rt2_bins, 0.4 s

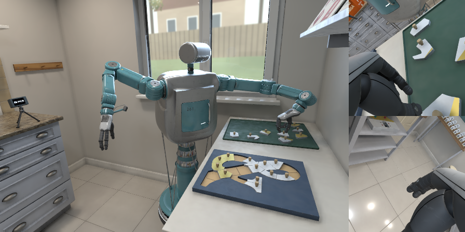R 198 -540 122, -5 0 -100, 88 -47 -5, 96, tips 15 -12 123, 21 106 124, 4 106 125. L 446 412 77, 0 -1 -100, 46 89 -1, 9, tips 15 -30 125, 15 -64 125, 7 -43 74. Base. Camera 1211 -623 527, -88 39 -28, 42 91 -4

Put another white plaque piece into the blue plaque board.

0 128 128 128 128 128 128 0 128 128 128 128 128 128 128 128 128 130 145 125 128 127 121 232 128 128 128 128 128 128 128 128 128 128 128 128
